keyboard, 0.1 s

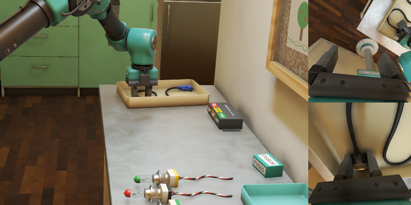R -18 526 1592, 0 100 0, 97 -1 25, 33. L -151 287 1788, 0 100 0, 49 0 -87, 94. Camera 545, 1 32 95, 100 -5 0

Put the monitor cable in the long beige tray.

R> x33
